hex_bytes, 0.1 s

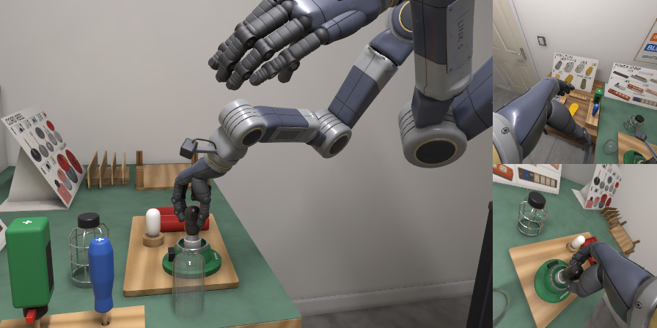R -98 303 766, 0 100 -1, -75 1 66, 32, tips 15 22 124, 24 70 125, 6 70 125, -10 40 66, -21 39 59. L 12 0 458, -52 78 35, 63 7 77, 96, tips 15 12 123, 21 -106 124, 4 -106 125, -13 -107 122, -28 -104 102. Base. Camera 423, 1 23 97, 100 -5 0

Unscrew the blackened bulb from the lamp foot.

8037FA80280080A8BDB847FF7E68018007E88018007E28008008008008008008007FF7F9803800800800000800800800800800800800800800800800800800800800800800800
